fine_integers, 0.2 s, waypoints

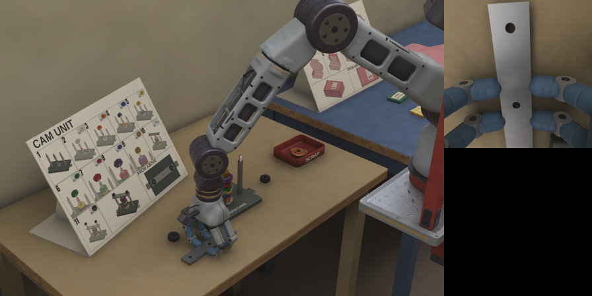R 597 512 777, 0 0 -100, 100 3 0, 23, tips 18 -21 129, 18 17 129, -18 19 130, -18 -20 130. Base. Camera -291 1374 1746, 61 -62 -49, -71 -70 1
59651,51235,77654,21887,22504,-24,2281,1781,-2149,12896,1842,1732,12950,-1842,1854,12968,-1842,-2005,12978,0,0,0

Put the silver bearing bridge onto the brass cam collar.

59659,51242,78010,21887,22508,-2,781,1806,-1318,12462,1842,238,12161,-1842,173,12074,-1842,-208,12031,1,1,0
